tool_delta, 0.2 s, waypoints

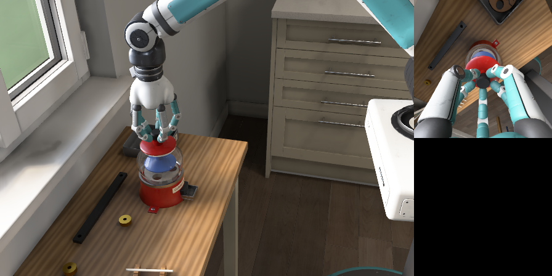R -142 612 910, 0 100 0, 91 0 -42, 30, tips 0 -23 147, 23 -8 146, 14 19 147, -14 19 147, -23 -8 146. Base. Camera 801, -2 57 82, 100 4 0

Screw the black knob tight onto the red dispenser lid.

R500500500500500494493t500503500i496502500m498497500r503497500l504501500 B500500500
